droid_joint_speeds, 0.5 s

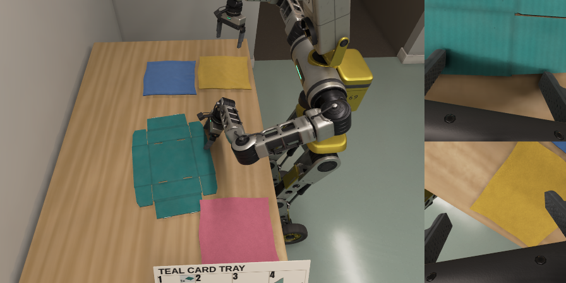R joints 106 92 -84 123 104 -99 -12, 322 -368 282, 12 12 -99, 70 -71 0, 110. L joints 70 9 -102 91 45 -76 90, 449 -27 17, 40 0 -91, -4 -100 -2, 110. Torso joints 436. Base. Camera 484 865 1128, -4 -61 -79, -100 7 0

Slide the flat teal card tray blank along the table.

[0.00, 0.00, 0.00, 0.00, 0.00, 0.00, 0.00, 0.00, -0.10, 0.01, 0.05, 0.35, 0.12, -0.28, 0.20, 0.00, 0.000, 0.000, 0.000, 0.000]
